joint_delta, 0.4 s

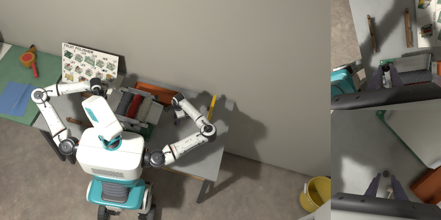R joints 105 57 -111 103 -84 80 -74, 457 -303 55, 0 0 -100, 89 46 0, 39. L joints 123 42 -104 114 -64 89 150, 383 166 199, 0 1 -100, 99 -15 0, 27. Torso joints 352. Base. Camera -559 -346 1832, 52 6 -85, 15 -99 2

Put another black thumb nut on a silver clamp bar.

R501501500500501500500500 L474434492511483443569474 B500500500
